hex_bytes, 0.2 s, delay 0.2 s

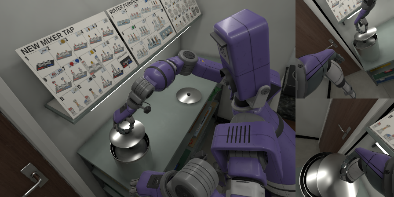R -164 602 493, 1 100 0, -98 1 -19, 16, tips 14 30 124, 24 62 125, 6 62 125, -10 43 56. L -39 546 205, 0 100 0, 91 0 -41, 96, tips 15 12 123, 21 -106 124, 4 -106 125, -13 -107 122. Base. Camera 847, -8 65 75, 99 11 0

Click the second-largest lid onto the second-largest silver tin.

800800800800800800FC5800800800800800800800800800800800800800800800800800800000800800800800800800800800800800800800800800800
